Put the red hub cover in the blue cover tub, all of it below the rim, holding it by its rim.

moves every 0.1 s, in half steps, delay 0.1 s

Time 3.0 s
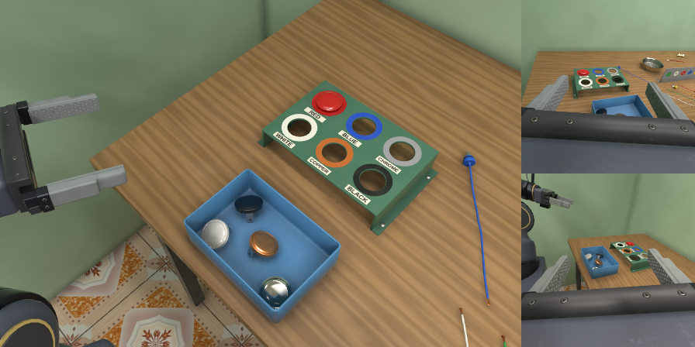C556 R526595237469509595592479532110e499532153 L453598326589518543544496410110e408527252

hold
L506502507498500502500
L518506517497502505500
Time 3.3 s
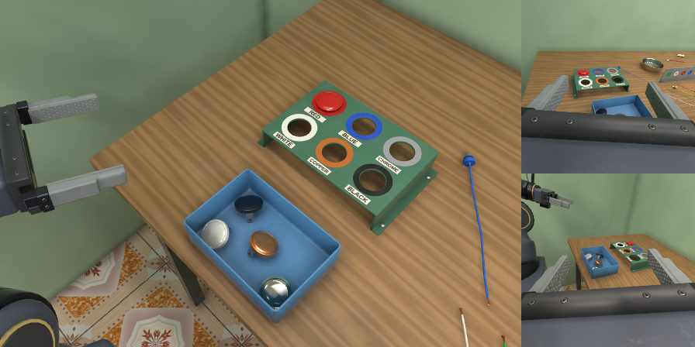C556 R526595237469509595592479532110e499532153 L453598326588519543544496410110e408527252

L536514535496504509500
R498498500 L555522555495506515485
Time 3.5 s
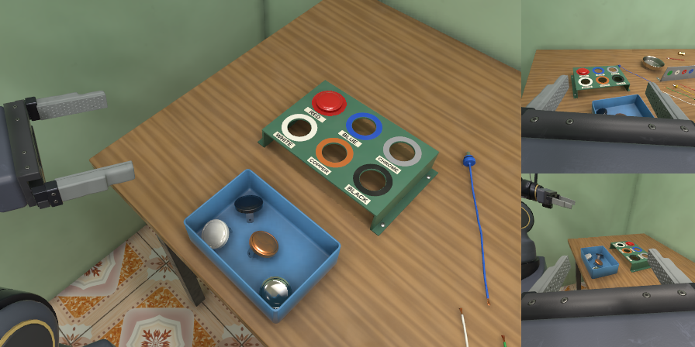C556 R526595236469509595592479532110e499532153 L456599328588521542543496410110e408526254

L570528569492506520500
L576534574492506520484
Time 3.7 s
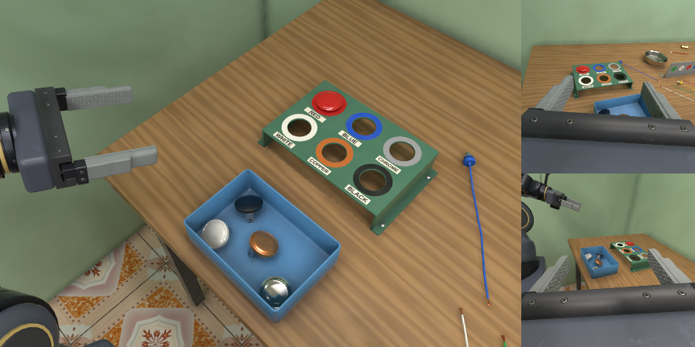C556 R526595237469509595592479532110e499532153 L464602336588530538541496409095e407525265

L577538573493506522500
L576540574493504522485
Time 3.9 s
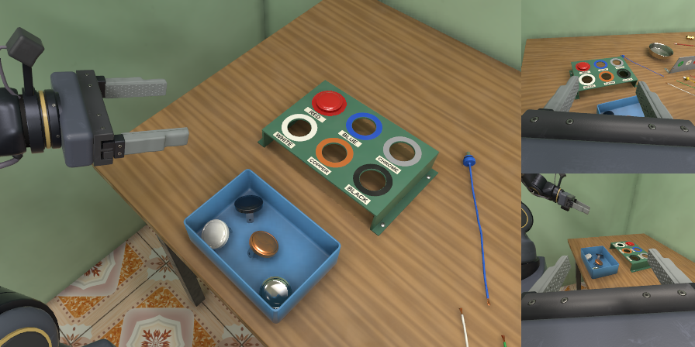C556 R526595237469509595592479532110e499532153 L470605342587535536539497408081e407524270

L576540574493502522500
L573542572493502522500
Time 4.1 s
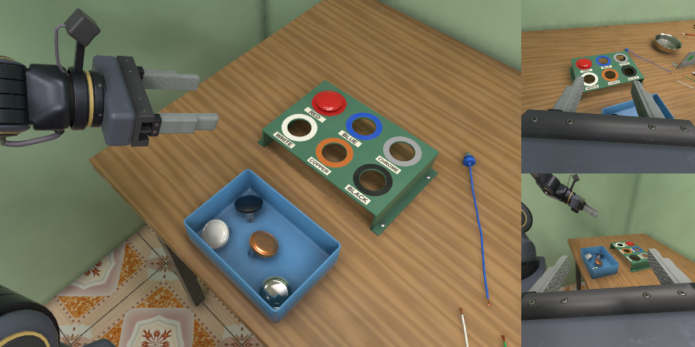C556 R526595237469509595592479532110e499532153 L478610350584543533538497408067e410524281

L573546572493500522500
L573548572493500522500
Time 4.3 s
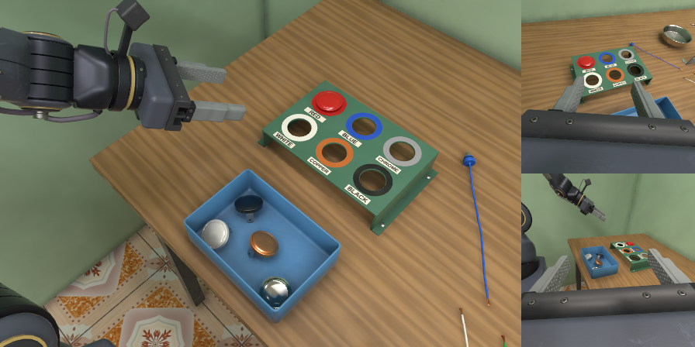C556 R526595237469509595592479532110e499532153 L488615359579552531537498407067e417526295

L571550570493498522500
L570550569493498522500
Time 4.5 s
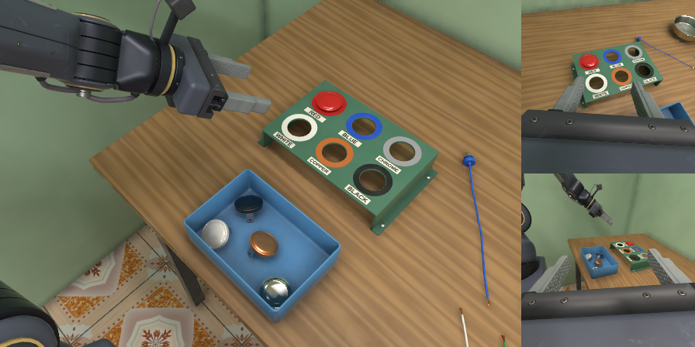C556 R526595237469509595592479532110e499532153 L494619364576558529537498407067e420527300

L570554569493498522500
L570558569493496522500
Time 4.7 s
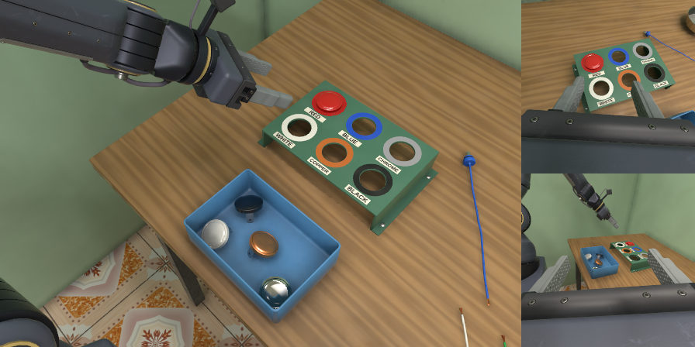C556 R526595237469509595592479532110e499532153 L504627373570566527538498407067e431532312

L566562565493494522500
L569566561493494522500
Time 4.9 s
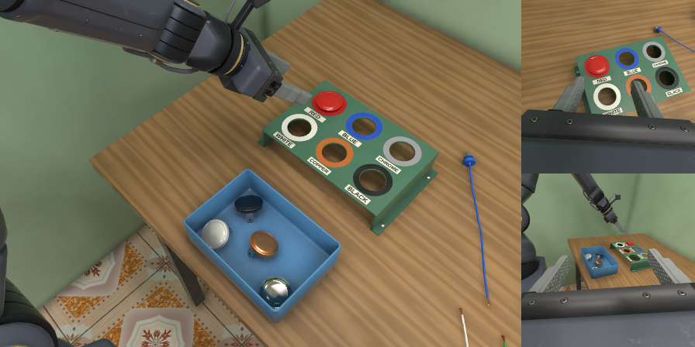C556 R526595237469509595592479532110e499532153 L509631378566571527539498408067e435534315

L561564552494494520500
L550560540496494517500
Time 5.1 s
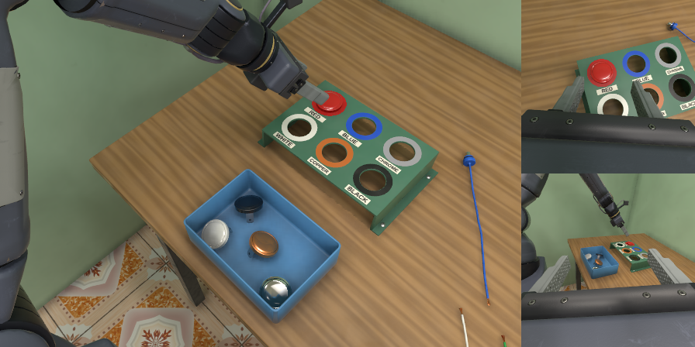C556 R527595237469509595592479532110e499532153 L518640385558577526541499409067e451542322

L535548529497496513500
L520532516
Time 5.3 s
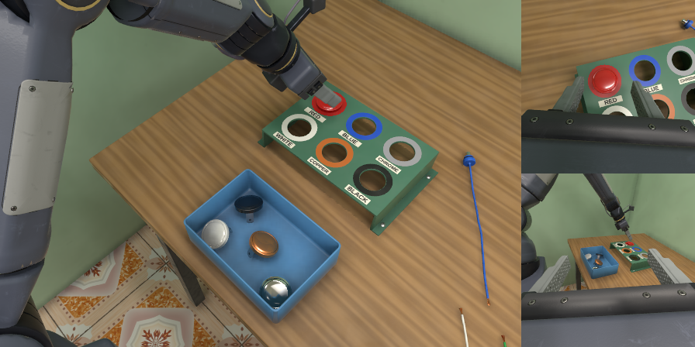C556 R527595237469509595592479532110e499532153 L521645388554580525543500410067e456544323

L508516508
L500506502
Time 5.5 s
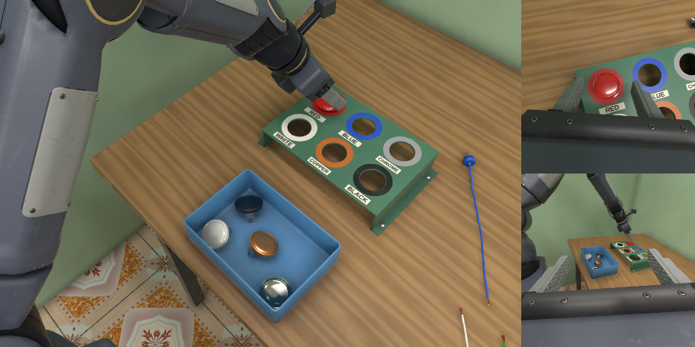C556 R526595237469509595592479532110e499532153 L523648389553581525543500410067e461548324

hold
hold
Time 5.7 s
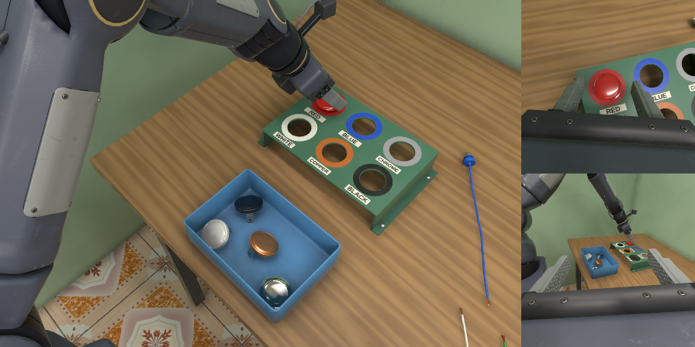C556 R526595237469509595592479532110e499532153 L523648390553581525543500410067e461548325

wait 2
L498496498
L498494498
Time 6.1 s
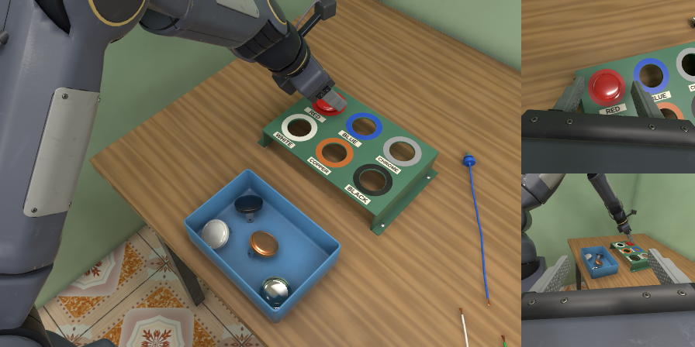C556 R526595237469509595592479532110e499532153 L523648389553581525543500410067e461548325

hold
hold
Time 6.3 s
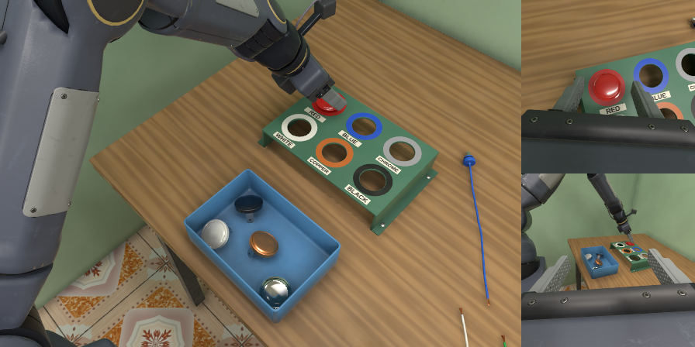C556 R526595237469509595592479532110e499532153 L523648389553581525543500410067e461548324

L500500498
L502508500
L504516501
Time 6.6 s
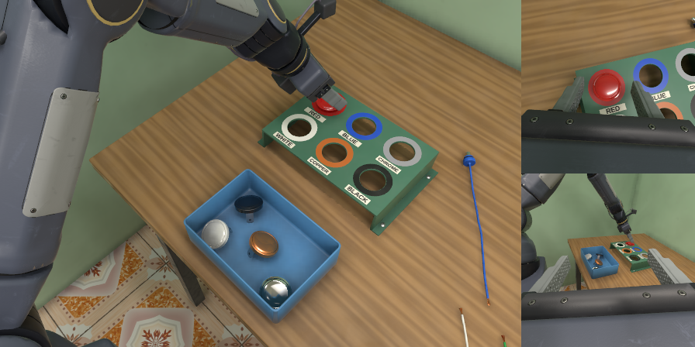C556 R526595237469509595592479532110e499532153 L523648389553581525543500410067e461548324

L503522503
L502520502
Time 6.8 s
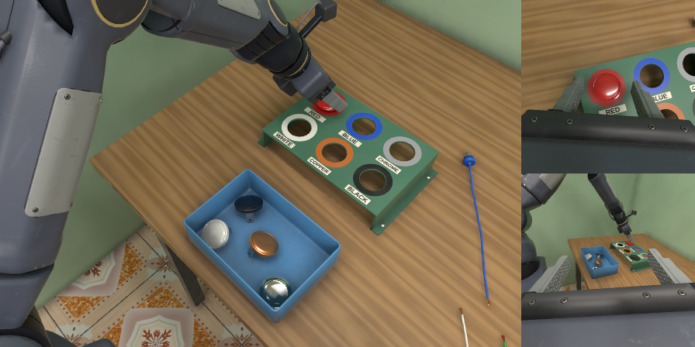C556 R526595237469509595592479532110e499532153 L524650390553581525543500410067e462549325

L500516500
L500510500
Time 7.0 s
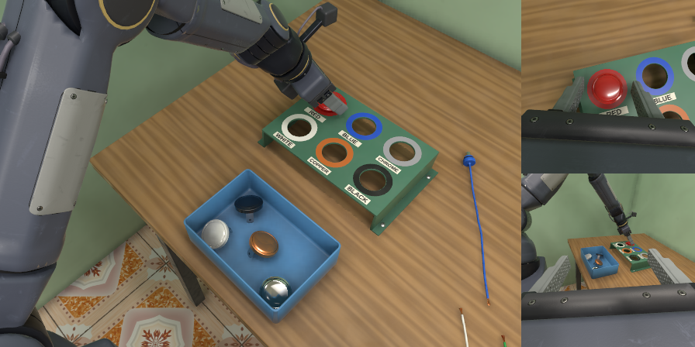C556 R526595237469509595592479532110e499532153 L524652390553581525543500410067e462551327

hold
hold
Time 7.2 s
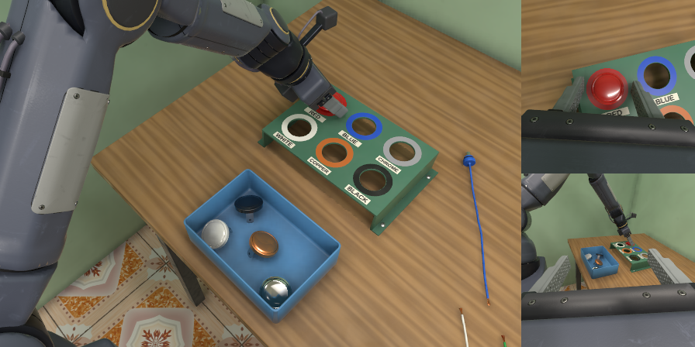C556 R526595237469509595592479532110e499532153 L524653390553581525543500410067e462552327

hold
L500498498500500500474
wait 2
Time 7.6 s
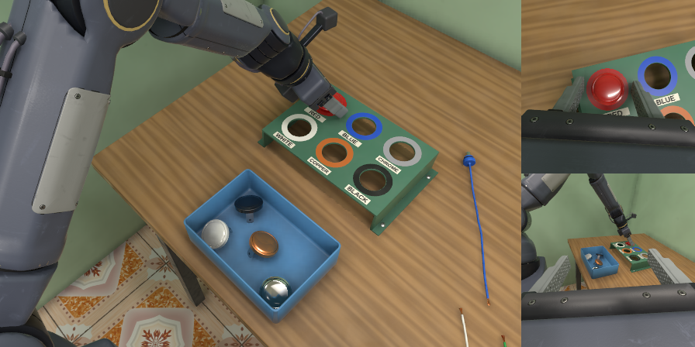C556 R526595237469509595592479532110e499532153 L524653390553581525543500410067e463552327

hold
hold
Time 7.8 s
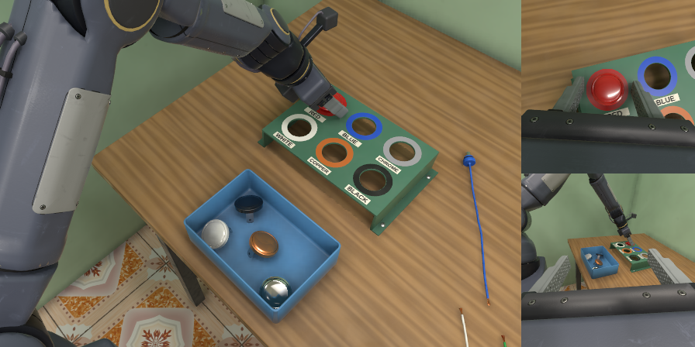C556 R526595237469509595592479532110e499532153 L524653390553581525543500410057e463552327

hold
hold
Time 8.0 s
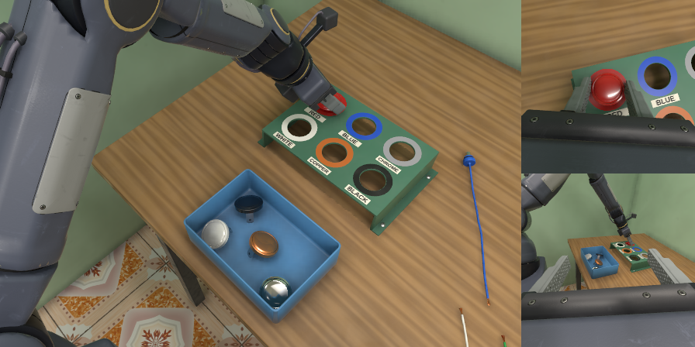C556 R526595237469509595592479532110e499532153 L524653390553581525543500410047e463552327

hold
L498498498500500500493
L498498498500500500504
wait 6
L500486498
L499472496
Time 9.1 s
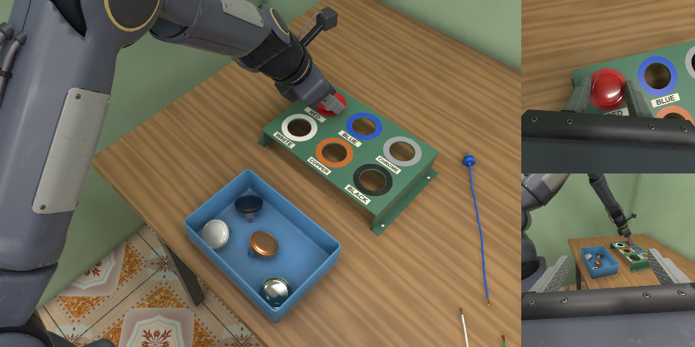C556 R526595237469509595592479532110e499532153 L524653390553581525543500410047e463552327

L496448491500498500500
L493432479
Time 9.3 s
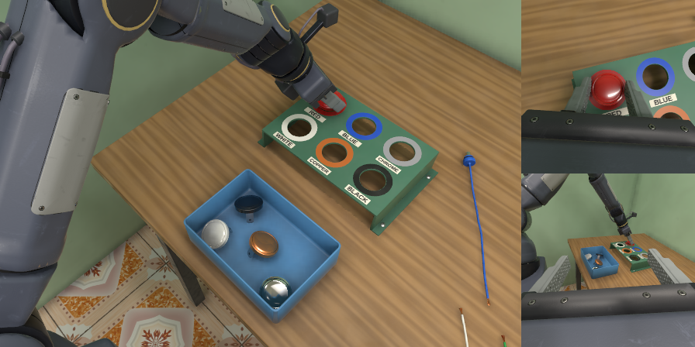C556 R526595237469509595592479532110e499532153 L524651390553581525543500410047e463550326

L488426447498496500500
L481438414498494502500
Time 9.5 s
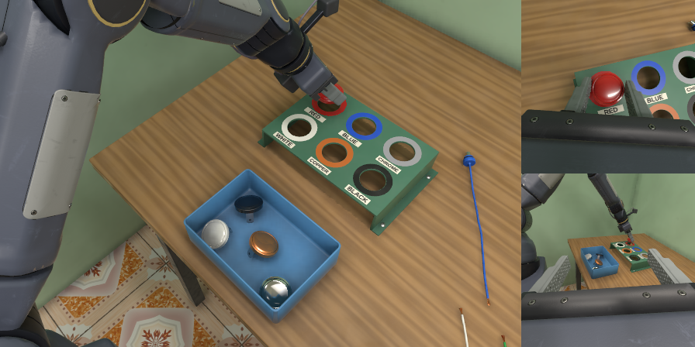C556 R526595237469509595592479532110e499532153 L524643387553581526544500410047e460543319

L475456395499494504500
L474472389497494505500
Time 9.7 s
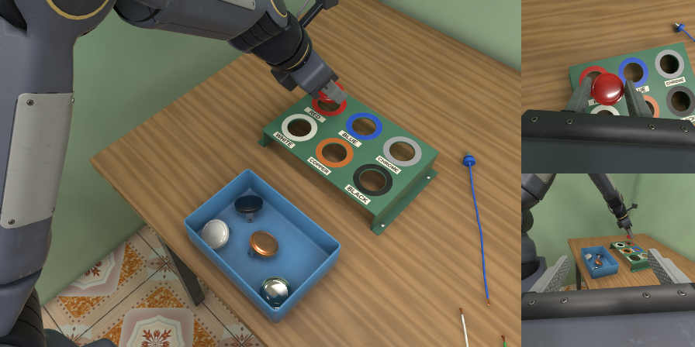C556 R526595237469509595592479532110e499532153 L522638380552581526546500411047e458539315

L472484383497494505500
L472492383497494505500
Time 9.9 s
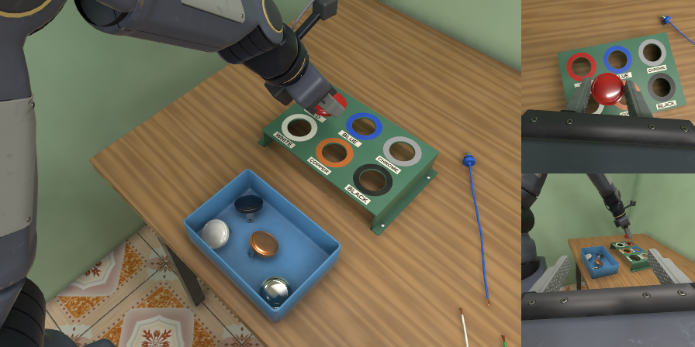C556 R526595237469509595592479532110e499532153 L519634366550582527548500412047e452531304

L473500385499494504500
L472504383499494504500
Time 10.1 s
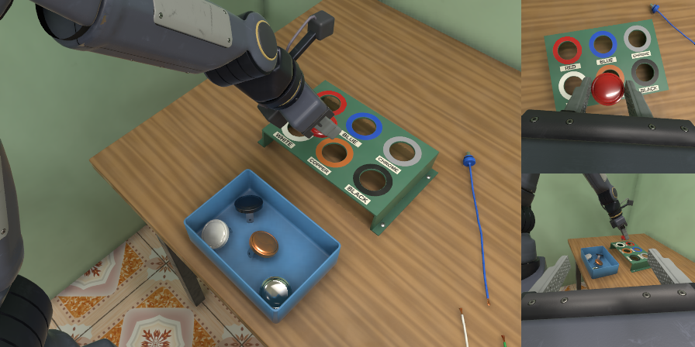C556 R526595237469509595592479532110e499532153 L516634357548583527549500413047e450529301

L472510383497494505500
L473516387497494503500
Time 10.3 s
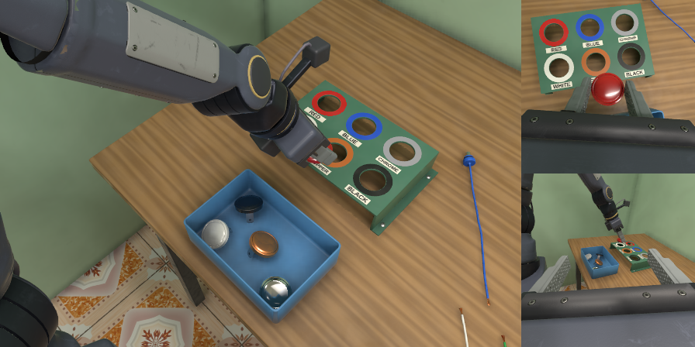C556 R526595237469509595592479532110e499532153 L514634345547584528551500414047e448526294

L476524401498494502500
L480528418498494502500
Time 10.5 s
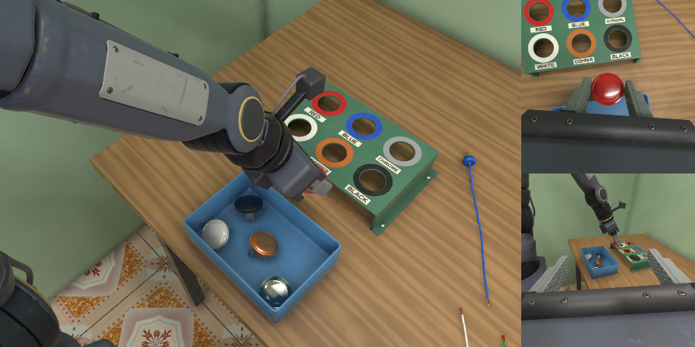C556 R526595237469509595592479532110e499532153 L511636334545585528553500415047e446525287

L486528446
L492522473
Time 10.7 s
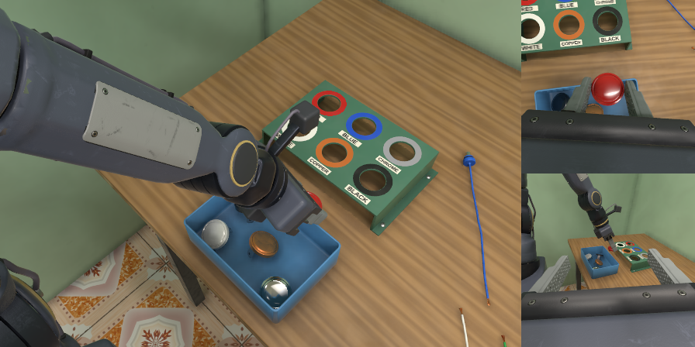C556 R526595237469509595592479532110e499532153 L509639325544585529555500416047e447524282

L496512491
L497504497
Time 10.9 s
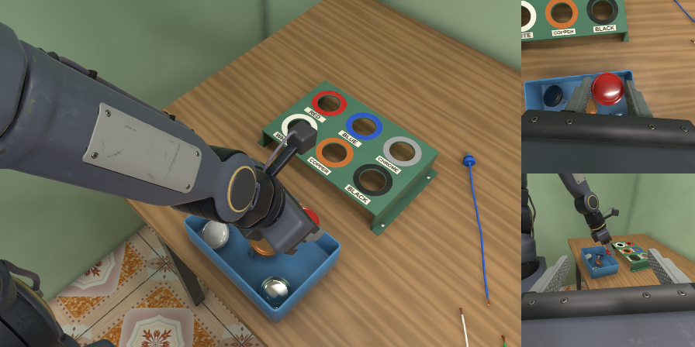C556 R527595236469509595592479532110e499532153 L508641322543585529555500417047e448524283

hold
hold
